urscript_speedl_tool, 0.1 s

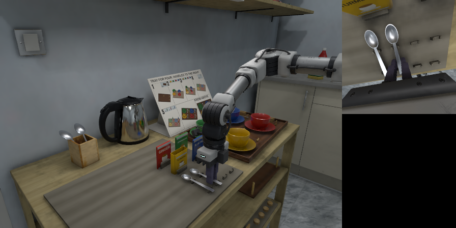R 127 440 604, 0 100 0, 68 0 74, 13. Base. Camera 461, 0 34 94, 100 1 0

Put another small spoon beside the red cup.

speedl(in_tool([0.000, 0.000, 0.000, 0.00, 0.00, 0.00]), a=5)
rq_move(254)
set_base([0.000, 0.000, 0.00])
